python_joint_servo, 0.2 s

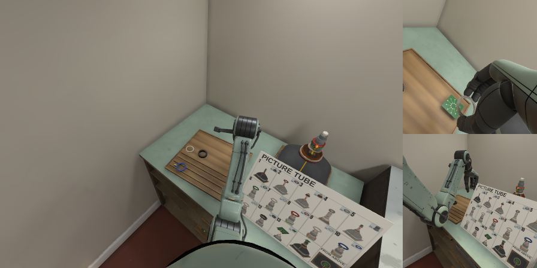R joints -10 24 112 -4 -99 5, 660 112 188, 1 1 -100, 100 6 1, 40, tips 19 24 149, 30 84 150, 8 83 150, -14 51 68. Torso joints 599. Base. Camera 103 35 819, 62 30 -72, 43 -90 0
arm.servo_j([-0.178, 0.418, 1.957, -0.062, -1.723, 0.088])
arm.gripper.move(0.040)
arm.move_thumb(0.019, 0.024, 0.149)
arm.move_index(0.030, 0.084, 0.150)
arm.move_middle(0.008, 0.083, 0.150)
arm.move_ring(-0.014, 0.051, 0.068)
torso.move(0.599)
base.move(0.000, 0.000, 0.000)

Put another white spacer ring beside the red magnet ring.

arm.servo_j([-0.074, 0.495, 1.943, 0.024, -1.786, -0.008])
arm.gripper.move(0.025)
arm.move_thumb(0.020, 0.034, 0.147)
arm.move_index(0.030, 0.080, 0.149)
arm.move_middle(0.008, 0.079, 0.148)
